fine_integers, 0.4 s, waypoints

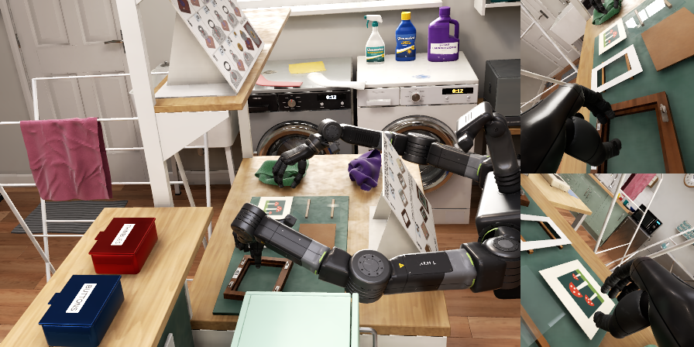R 771 -111 82, 25 21 -95, 71 62 32, 28, tips 15 25 124, 21 69 125, 4 69 125, -12 69 122, -27 71 109. L 702 286 61, 5 -7 -100, -51 86 -9, 30, tips 15 -24 124, 24 -69 125, 7 -69 125, -10 -40 66, -21 -39 59. Base. Camera 52 1511 975, 41 -81 -43, -91 -41 -9
77080,-11085,8250,12301,27021,4452,2841,1453,2531,12443,2073,6877,12533,422,6867,12526,-1243,6941,12169,-2739,7132,10946,70234,28621,6145,-8253,30013,-1289,2981,1500,-2420,12404,2363,-6913,12530,669,-6889,12485,-1015,-4007,6579,-2136,-3861,5937,0,0,0

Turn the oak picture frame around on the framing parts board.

77117,-11145,8210,12303,27025,4459,2847,1457,2534,12445,2072,6818,12532,423,6834,12524,-1241,6886,12168,-2744,7057,10948,68615,23231,5923,-2557,31233,-625,2974,1498,-2471,12415,2361,-6918,12528,630,-6843,12518,-1019,-4009,6549,-2084,-3871,5895,16,-13,4
